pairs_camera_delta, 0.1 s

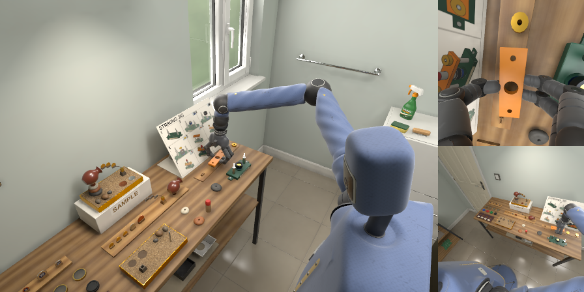R -9 72 1557, -7 78 62, 88 35 -34, 36, tips 0 -29 158, 15 29 160, -15 29 160. Base. Camera 995, 0 -82 -58

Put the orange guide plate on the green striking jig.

position x=+32 y=-20 z=-26 rotation rx=+3.3 ry=+0.1 rz=+2.5 grip=-15 thumb thumb_x=+0 thumb_y=+14 thumb_z=-5 index index_x=+0 index_y=-12 index_z=-4 middle middle_x=+0 middle_y=-12 middle_z=-4 | base forward=+0 left=+0 turn_left=+0.0
